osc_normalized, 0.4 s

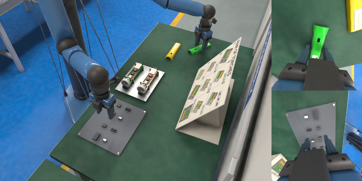R 482 -380 100, 0 0 -100, -100 -10 0, 50. L 606 350 18, 0 -1 -100, -90 43 0, 49. Base. Camera 943 -802 940, -38 54 -75, 83 56 -2

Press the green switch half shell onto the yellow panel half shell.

[0.000, 0.000, 0.000, 0.000, 0.000, 0.000, -0.07, -0.006, 0.001, -0.060, 0.000, 0.000, 0.000, -0.04, 0.000, 0.000, 0.000]
